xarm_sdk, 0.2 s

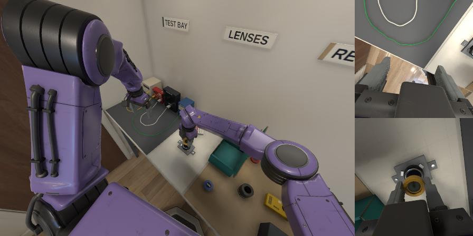R 475 144 76, 0 0 -100, 50 87 0, 42. L 455 408 207, 0 0 -100, 0 -100 0, 94. Base. Camera 122 34 657, 62 30 -73, 43 -90 0
right.set_servo_cartesian([474.7, 143.6, 75.5, 180.0, 0.3, 150.1])
right.set_gripper_position(383)
left.set_servo_cartesian([455.2, 408.3, 207.1, -180.0, 0.0, 0.0])
left.set_gripper_position(850)
base.move(0.0, 0.0, 0.0)

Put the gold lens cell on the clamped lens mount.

right.set_servo_cartesian([474.9, 143.5, 74.9, 180.1, 0.2, 149.8])
right.set_gripper_position(271)
left.set_servo_cartesian([454.8, 408.6, 207.1, -180.0, 0.0, 0.0])
